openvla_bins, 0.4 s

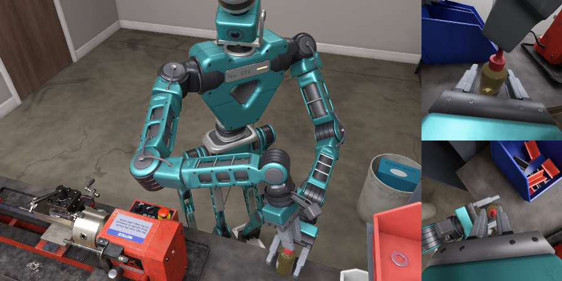R 190 233 773, 27 86 43, -67 49 -55, 22. L 181 313 824, -48 77 -43, -86 -32 39, 61. Camera 826, -2 -75 -66

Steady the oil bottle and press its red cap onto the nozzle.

123 101 110 128 128 128 96 140 108 139 128 128 128 196
